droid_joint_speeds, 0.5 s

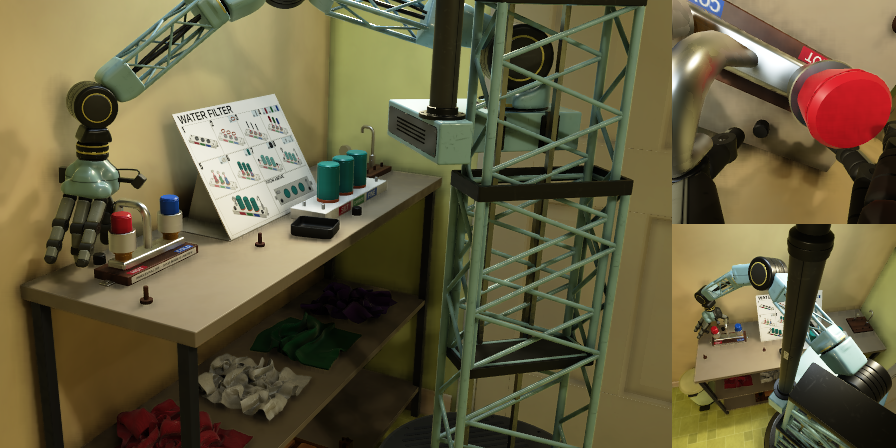R joints -75 68 26 65 -31 50 -55, 85 865 904, 0 6 -100, -94 33 2, 106, tips 0 -66 176, 30 124 157, 0 64 178, -30 124 157. Torso joints 637. Camera -1373 762 1400, 92 -25 -30, -25 -97 3

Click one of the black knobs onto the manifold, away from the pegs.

[0.00, 0.02, 0.00, -0.03, 0.00, 0.01, -0.01, 0.30, 0.000, 0.000, 0.000, 0.000, 0.000, 0.000, 0.000, 0.000, 0.000, 0.000, 0.000, 0.000, 0.000]
